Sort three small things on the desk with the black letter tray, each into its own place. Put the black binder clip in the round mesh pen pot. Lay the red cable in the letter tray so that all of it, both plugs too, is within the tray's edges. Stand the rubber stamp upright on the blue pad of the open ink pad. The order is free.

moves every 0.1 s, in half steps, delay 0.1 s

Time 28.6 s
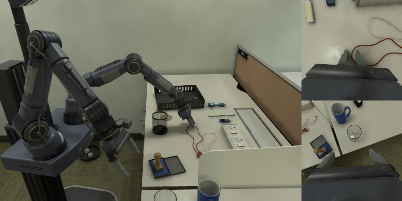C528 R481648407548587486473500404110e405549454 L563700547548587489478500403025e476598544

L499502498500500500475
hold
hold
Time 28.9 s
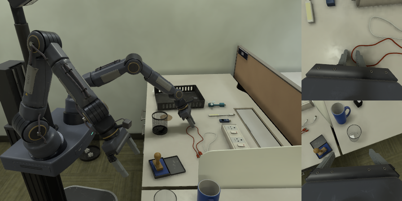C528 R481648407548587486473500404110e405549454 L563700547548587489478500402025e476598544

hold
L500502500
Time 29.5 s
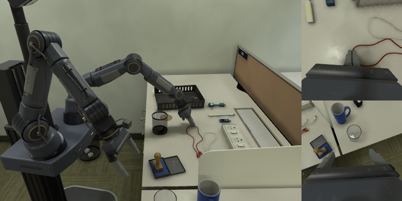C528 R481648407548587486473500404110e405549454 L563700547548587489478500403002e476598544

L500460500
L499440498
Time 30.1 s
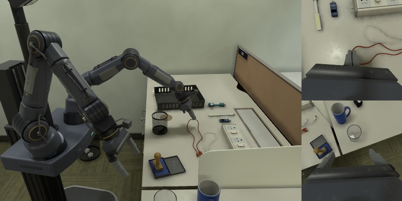C528 R481648407548587486473500404110e405549454 L563685547548587489478500403002e472588541

L498486501
hold
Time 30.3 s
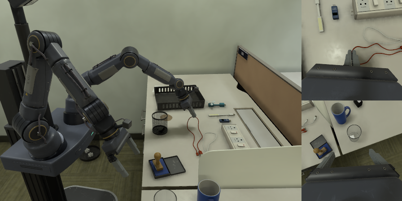C528 R482648407548587486473500404110e405549454 L563683547548587489478500402002e471587541

hold
hold
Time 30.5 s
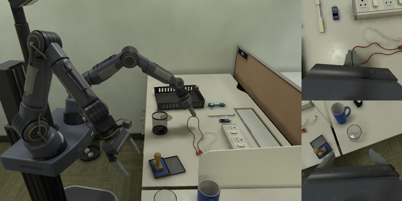C528 R482648407548587486473500404110e405549454 L563682547548587489478500402002e471587541

hold
L499492498
L499484498
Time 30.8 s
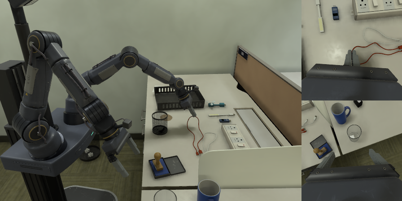C528 R482648407548587486473500404110e405549454 L563682547548587489478500402002e471587541

L497470499
L497460499
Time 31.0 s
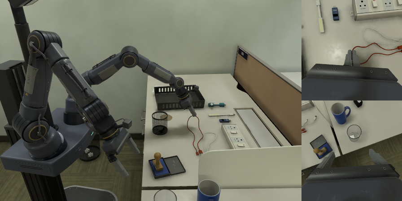C528 R482648407548587486473500404110e405549454 L564681547548587489478500402002e470586541

L497450499
L497442499
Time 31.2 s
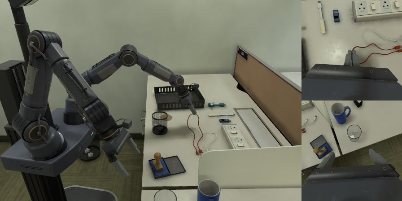C528 R481648407548587486473500404110e405549454 L563676547548587489478500403002e469583540

L498436501
L497430499
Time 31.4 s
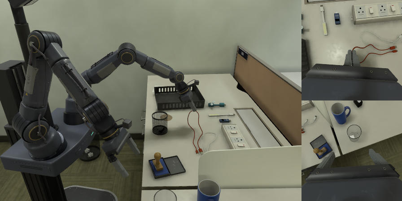C528 R482648407548587486473500404110e405549454 L563670547548587489478500403002e467580540

L498416501499500498500e475468506
L499402498500502496500
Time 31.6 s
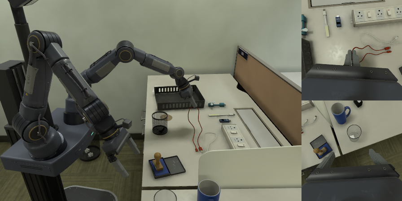C528 R482648407548587486473500404110e405549454 L563662547548587489478500403002e464577540

L499394498500502496500
L499386498500500496500
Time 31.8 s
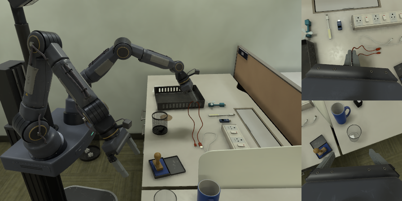C528 R482648407548587486473500404110e405549454 L563652547550586488477500403002e461573541

L497386502498500497500
L498386504498500497500
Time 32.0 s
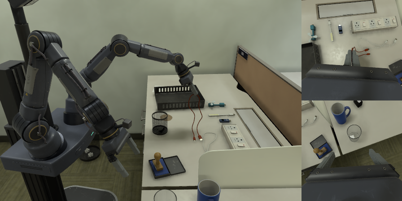C528 R481648407548587486473500404110e405549454 L563640547551585488477500403002e458569541

L499386513498500494500
L498392520500500493500
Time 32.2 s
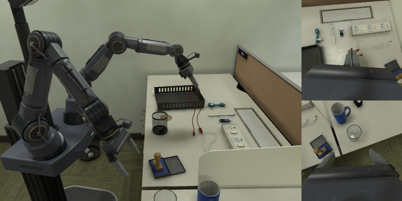C528 R481648407548587486473500404110e405549454 L563628548552584488477500403002e455567542

L497398533499498491500
L499408543498494489500
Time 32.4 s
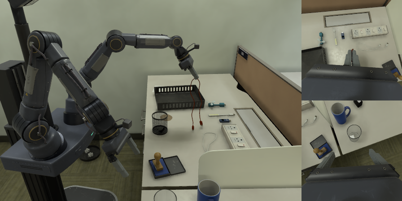C528 R482648407548587486473500404110e405549454 L563617550555583488477500403002e454565544

L500418552499492487500
L500426559499492487500
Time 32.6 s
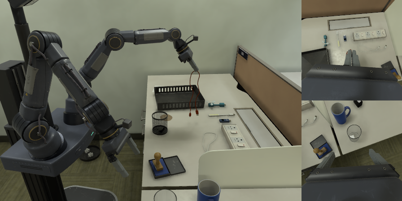C528 R482648407548587486473500404110e405549454 L564608555558580488480500402002e452564546

L499436569500492488500
L499446577500490488500
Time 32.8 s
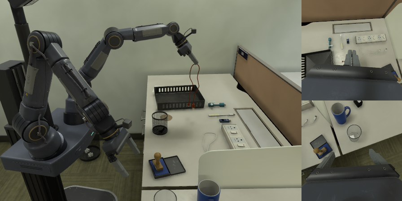C528 R481648407548587486473500404110e405549454 L564601562562578490483501402002e451564549

L497456589500488486500
L497466601501484483500
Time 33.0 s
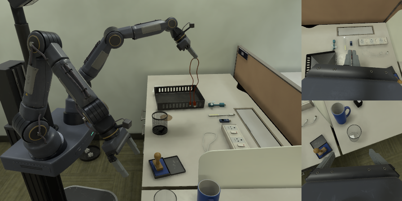C528 R482648407548587486473500404110e405549454 L564595570566575492487501401002e451563553

L499476607501482483500
L499484612501482483500
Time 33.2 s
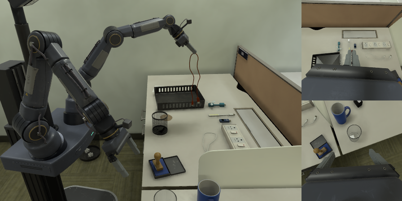C528 R481648407548587486473500404110e405549454 L564592582571571496493502400002e450563557

L499490614501480483500
L497496615500480481500
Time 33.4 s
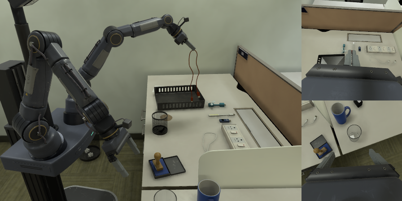C528 R482648407548587486473500404110e405549454 L564591594575566501499503400002e450564561

L498498610501482483500
L497498601500482486500
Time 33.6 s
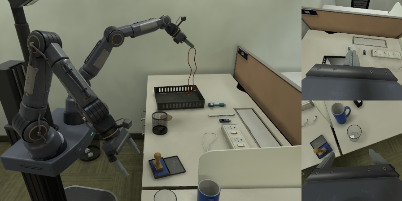C528 R482648407548587486473500404110e405549454 L564591606579561507507502400002e450566565

L497498589500484486500
L497498575501488487500
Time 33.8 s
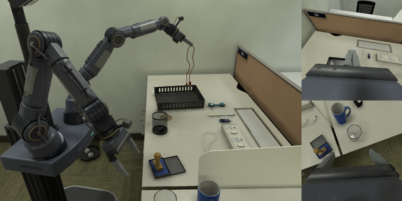C528 R482648407548587486473500404110e405549454 L564591616581558512513502401002e451568569

L497496566501488490500
L497496559501490490500
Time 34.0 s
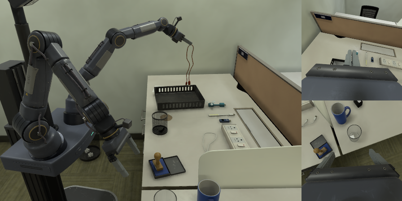C528 R482648407548587486473500404110e405549454 L564591624583554515517501401002e452570572

L497498552499490491500
L497498544500492493500
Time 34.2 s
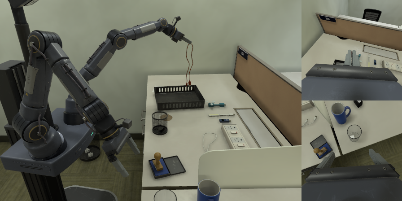C528 R482648407548587486473500404110e405549454 L564591630584551518521501402002e453572574

L498496530501494494500
L497496518
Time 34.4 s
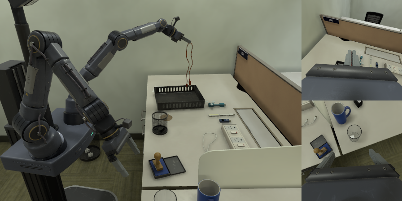C528 R482648407548587486473500404110e405549454 L565591635584549521524500403002e453574576

L497496507
hold
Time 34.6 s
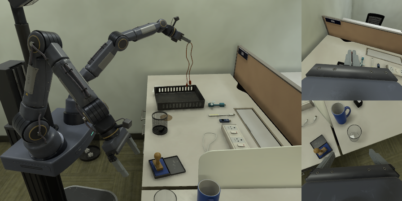C528 R482648407548587486473500404110e405549454 L565591637585549521524500403002e454575577

hold
hold
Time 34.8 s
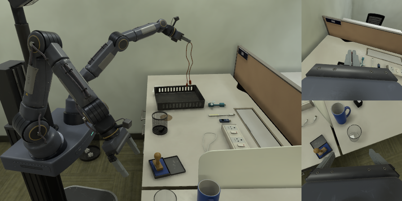C528 R482648407548587486473500404110e405549454 L565591637585549521524500403002e453575577

hold
hold
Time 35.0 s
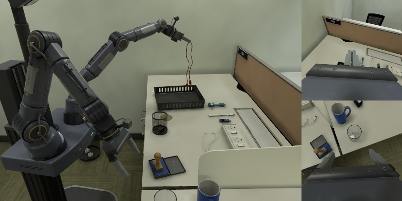C528 R482648407548587486473500404110e405549454 L565591637585549521524500403002e453575577

L495496496
hold
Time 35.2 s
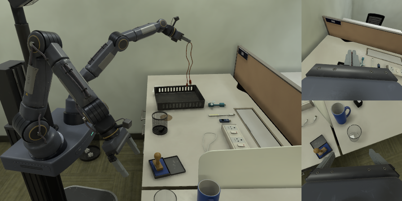C528 R482648407548587486473500404110e405549454 L565591637585549521524500403002e453574576

hold
hold
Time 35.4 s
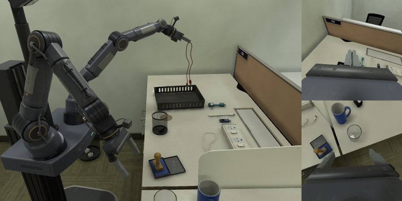C528 R482648407548587486473500404110e405549454 L564591636585549521524500403002e453574576

hold
hold
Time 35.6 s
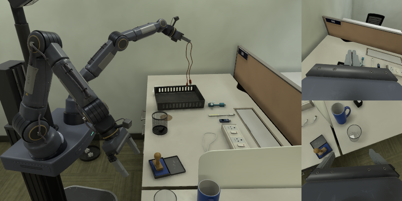C528 R482648407548587486473500404110e405549454 L564591636585549521524500403002e453574576

hold
hold
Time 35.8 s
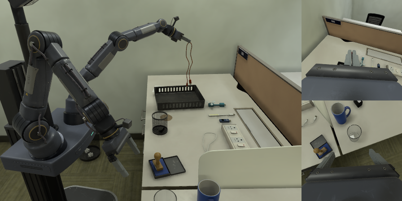C528 R482648407548587486473500404110e405549454 L564591636585549521524500403002e453574576

hold
hold
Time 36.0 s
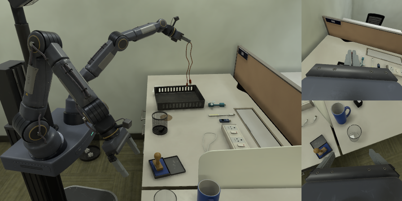C528 R482648407548587486473500404110e405549454 L564591636585549521524500403002e453574576

hold
hold
